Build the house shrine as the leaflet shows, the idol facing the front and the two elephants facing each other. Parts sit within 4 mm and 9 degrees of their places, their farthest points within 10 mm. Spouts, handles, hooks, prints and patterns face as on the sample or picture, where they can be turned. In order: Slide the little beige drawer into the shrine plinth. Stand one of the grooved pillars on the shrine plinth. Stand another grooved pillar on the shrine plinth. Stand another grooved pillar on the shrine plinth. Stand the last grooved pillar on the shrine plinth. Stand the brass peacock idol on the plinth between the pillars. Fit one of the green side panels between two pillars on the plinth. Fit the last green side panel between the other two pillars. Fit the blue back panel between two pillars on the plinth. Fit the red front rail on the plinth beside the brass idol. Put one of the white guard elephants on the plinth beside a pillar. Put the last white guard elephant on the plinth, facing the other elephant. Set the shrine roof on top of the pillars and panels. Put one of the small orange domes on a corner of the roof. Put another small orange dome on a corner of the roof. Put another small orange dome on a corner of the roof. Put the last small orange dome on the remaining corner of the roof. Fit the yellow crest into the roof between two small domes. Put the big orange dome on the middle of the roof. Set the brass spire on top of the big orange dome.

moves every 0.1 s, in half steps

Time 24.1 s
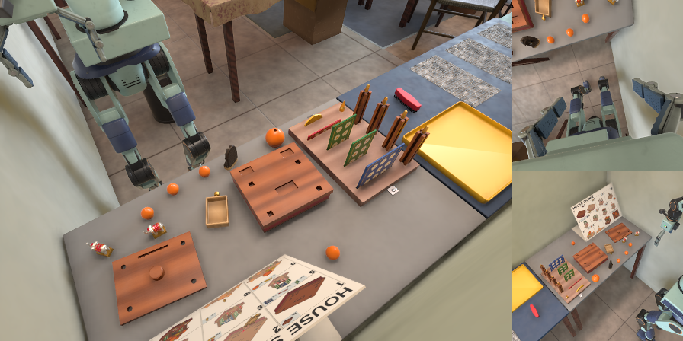C554 R397589380500600499416500446138e385475456

R500500500500500500460
R507506496500502500460
R519514492500504500460
R538528484498506500460
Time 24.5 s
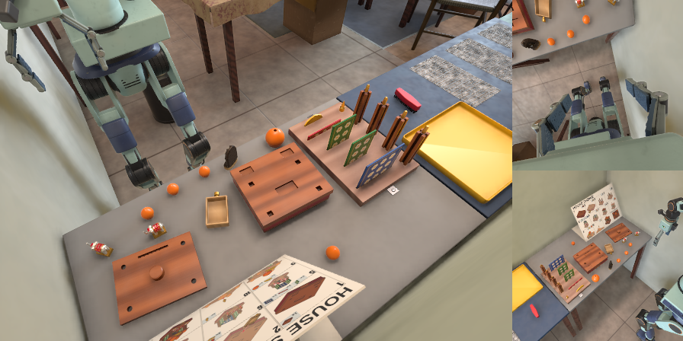C554 R399591379500600499415499448111e385475454

R554542477498510500460
R567554470498512498460
R575560466498512498460
R579562465498514498460
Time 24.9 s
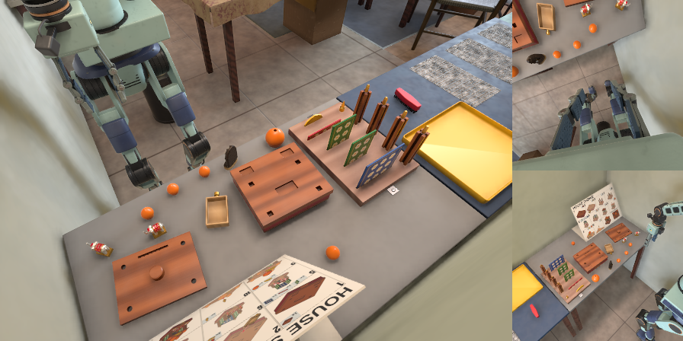C554 R412601373500600498411499455060e392477441

R581562465496514499469
R579562465496514499500
R579562465495514497500
R578562464495514497500
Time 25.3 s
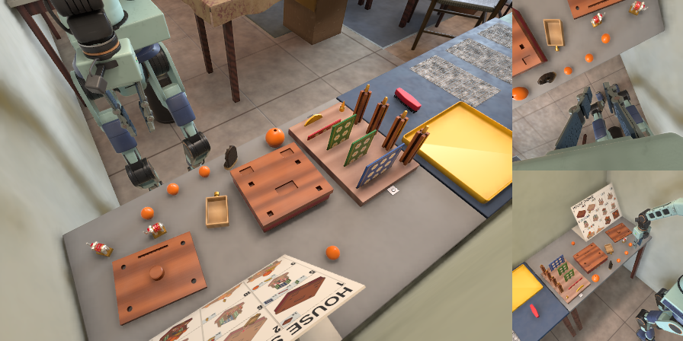C554 R431617365500600496406499466029e403484425

R579562465495514497500
R579562465495516497500
R580562463495516497500
R578560464498514498500
